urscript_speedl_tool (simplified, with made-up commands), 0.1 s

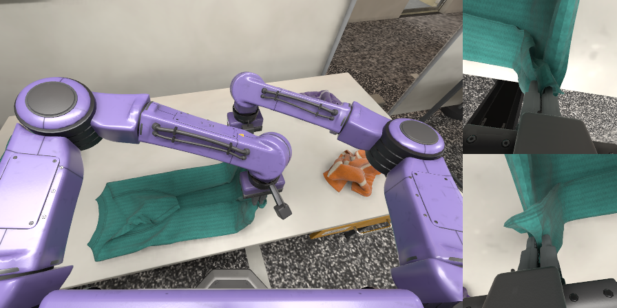R 38 514 412, 0 100 0, -98 0 -20, 8. L 70 519 221, 1 100 0, 98 -1 20, 6. Base. Head 0 54. Camera 1463, 0 81 58, 100 0 0

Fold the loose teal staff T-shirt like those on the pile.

right: speedl(in_tool([-0.001, 0.104, -0.094, 0.00, 0.00, 0.00]), a=5)
right: rq_move(238)
left: speedl(in_tool([-0.003, -0.104, -0.089, 0.00, 0.00, 0.00]), a=5)
left: rq_move(238)
set_base([0.000, 0.000, 0.00])
set_head([0.00, 0.00])
